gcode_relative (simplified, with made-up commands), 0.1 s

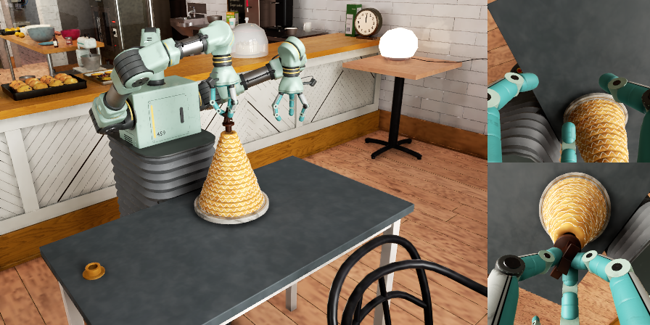R 415 42 340, 8 -1 -100, -100 3 -8, 7, tips 0 -16 147, 6 6 144, -7 6 145. L 399 340 261, 0 0 -100, 98 21 0, 76, tips 0 46 146, 40 -23 147, -39 -23 146. Base. Camera 1534 -763 759, -73 56 -40, 62 78 -3

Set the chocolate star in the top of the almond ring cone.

T1 G91 G1 X0.1 Y-0.2 Z-5.8 A0.0 B0.0 C0.0 S0.0
T2 G91 G1 X0.0 Y0.0 Z0.0 A0.0 B0.0 C0.0 S75.4
